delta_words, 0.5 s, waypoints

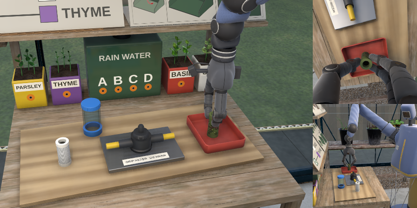R 177 567 837, 0 100 0, 1 0 100, 19, tips 0 -21 176, 15 20 177, -15 22 178. Camera 648, 1 54 84, 100 -3 0

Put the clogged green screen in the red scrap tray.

R left 1 near 1 tipaway 0 open 5t500498500i500503500m500503500
